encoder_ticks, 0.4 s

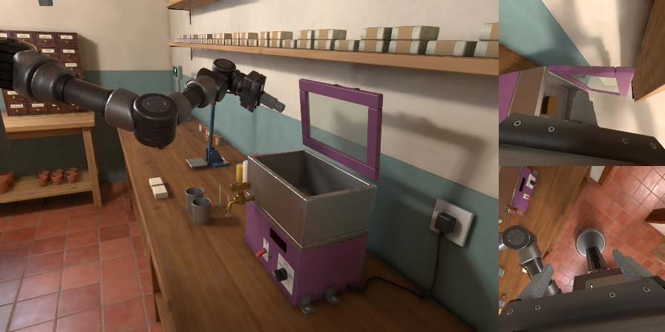R joints 168 -12 -133 82 -6 80 -138, 381 69 650, 0 0 -100, 0 -100 0, 110. L joints 71 6 72 89 1 -100 -11, 654 609 420, 92 -9 -38, 30 -46 83, 0. Torso joints 882. Camera 890 -293 592, -32 88 -36, 94 35 3
3955,1909,538,2984,1978,2962,482,110,2854,2117,2872,3058,2054,907,1928,0,882

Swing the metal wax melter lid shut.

3954,1909,537,2983,1978,2963,482,110,2980,2211,3064,2845,2052,1014,1825,0,882
